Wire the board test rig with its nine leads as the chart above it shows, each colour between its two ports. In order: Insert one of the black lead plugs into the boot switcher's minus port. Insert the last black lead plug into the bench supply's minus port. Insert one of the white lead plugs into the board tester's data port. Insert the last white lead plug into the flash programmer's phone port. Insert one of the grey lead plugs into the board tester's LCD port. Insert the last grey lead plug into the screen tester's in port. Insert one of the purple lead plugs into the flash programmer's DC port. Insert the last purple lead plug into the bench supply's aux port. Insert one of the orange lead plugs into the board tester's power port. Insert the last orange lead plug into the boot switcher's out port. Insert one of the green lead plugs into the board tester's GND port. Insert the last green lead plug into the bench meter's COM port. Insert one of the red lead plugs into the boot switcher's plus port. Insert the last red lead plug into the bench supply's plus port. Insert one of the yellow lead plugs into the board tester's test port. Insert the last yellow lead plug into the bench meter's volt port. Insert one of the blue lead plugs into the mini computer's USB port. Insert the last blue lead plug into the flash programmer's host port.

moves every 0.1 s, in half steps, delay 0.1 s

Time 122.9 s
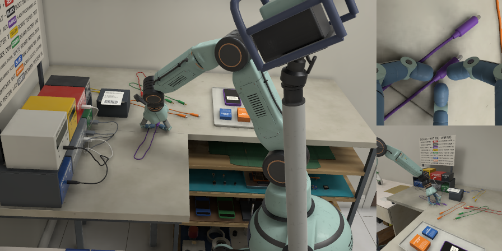C530 R484702597504585552591475533016t500485632i514508633m487511632e541597529

Rt500504501i500499500m502496501
Rt500504500m503496500
Rt500504500m503496500
Rt500504500i499500500m503496500
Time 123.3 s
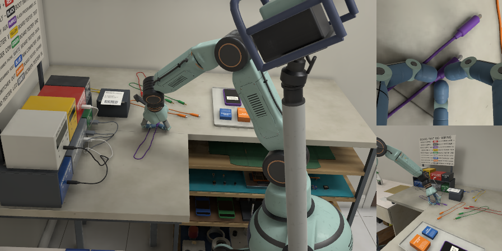C530 R484703597505585552591475533010t500489632i514507632m491508632e541597529

Rt500499500m503496500
Rt500501499i496499498m501496498
Rt500503498i494497497m503495497
hold
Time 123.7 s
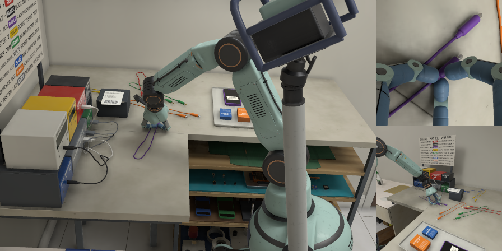C530 R484703597505585553591475533008t500490632i514507632m493507632e541597529

hold
hold
hold
hold
hold
